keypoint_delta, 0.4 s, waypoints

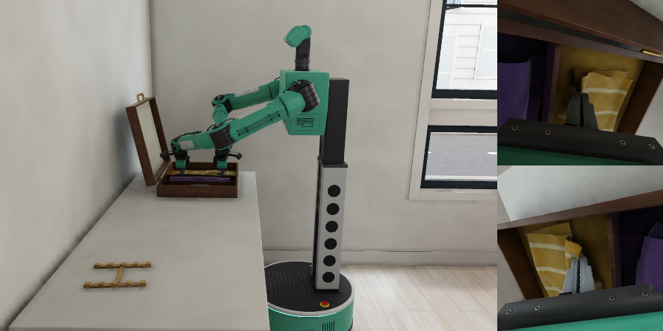R -127 645 2269, 0 89 47, 1 47 -88, 2. L -339 643 2261, -2 88 47, -2 -47 88, 2. Base. Camera 686, 0 25 97, 100 -2 0

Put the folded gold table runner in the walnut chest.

R501503499498497505498501497 L499502499501502497501498505 B500500500
